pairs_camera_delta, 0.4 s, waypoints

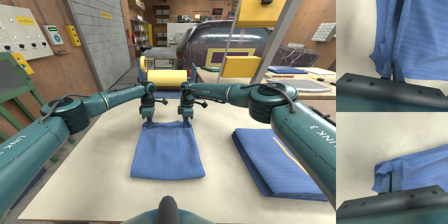R 95 75 615, 0 89 45, 0 45 -89, 4. L -98 75 611, 0 89 45, -1 45 -89, 7. Base. Head 0 36. Camera 1261, 0 -81 -59

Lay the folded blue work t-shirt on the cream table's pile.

R: position x=+1 y=+0 z=+5 rotation rx=+0.0 ry=+0.0 rz=+0.0 grip=+16 | L: position x=+0 y=+1 z=+4 rotation rx=-0.2 ry=+0.0 rz=+0.0 grip=+12
